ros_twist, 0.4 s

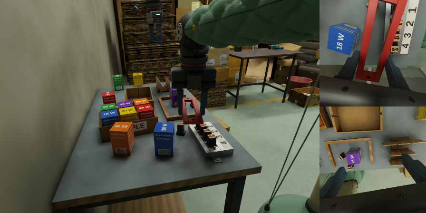R 616 -583 302, 0 0 -100, 0 -100 0, 110. L 655 -123 145, 1 0 -100, -93 36 -1, 51. Camera 873 293 372, -26 -87 -41, -95 31 -5

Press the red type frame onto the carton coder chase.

right_twist: {linear: {x: 0.000, y: 0.000, z: 0.000}, angular: {x: 0.00, y: 0.00, z: 0.00}}
right_gripper: {position: 0.110}
left_twist: {linear: {x: -0.134, y: 0.003, z: -0.108}, angular: {x: 0.01, y: 0.00, z: 0.49}}
left_gripper: {position: 0.041}
